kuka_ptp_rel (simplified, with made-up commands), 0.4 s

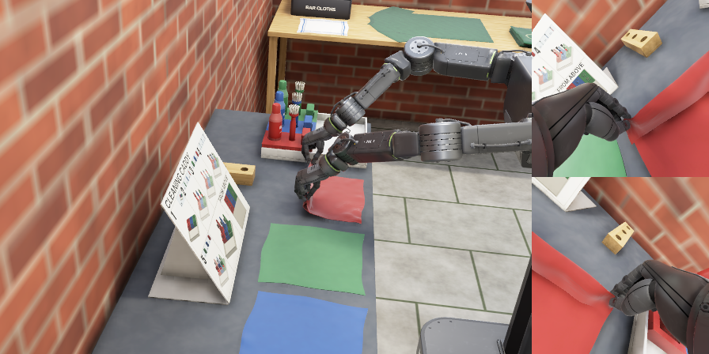R joints 92 21 -122 72 57 -41 77, 673 -116 60, 5 1 -100, 100 -1 5, 0, tips 14 31 104, 20 43 106, 6 41 106, -8 36 47, -18 36 43. L joints 90 20 -119 71 56 -42 75, 675 106 60, 5 0 -100, -100 1 -5, 0, tips 13 -32 103, 20 -42 105, 4 -39 104, -8 -36 47, -18 -35 43. Torso joints 762. Base. Camera 641 1632 996, 8 -86 -50, -99 -12 4

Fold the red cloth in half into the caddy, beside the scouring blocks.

R: PTP_REL {A1 -5.80, A2 -6.14, A3 2.15, A4 -16.40, A5 10.01, A6 3.25, A7 -13.94}
L: PTP_REL {A1 -5.72, A2 -6.38, A3 2.34, A4 -17.02, A5 9.84, A6 3.54, A7 -14.21}
